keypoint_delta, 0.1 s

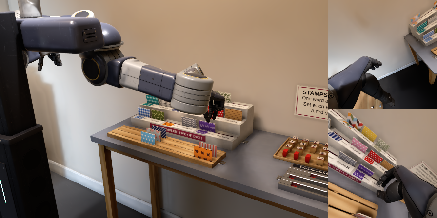R 158 446 1142, 7 100 7, 64 -10 76, 13, tips 15 33 125, 24 61 125, 7 61 125, -10 40 66, -21 39 59. L -536 269 1430, 0 100 0, -48 0 -88, 96, tips 15 12 123, 21 -106 124, 4 -106 125, -13 -107 122, -28 -104 102. Base. Camera 589, -2 33 94, 100 5 0

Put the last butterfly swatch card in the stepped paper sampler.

R483519459495500492500500500t500499500i500501501m500500500r500500499l500500500 L500500500 B500500500
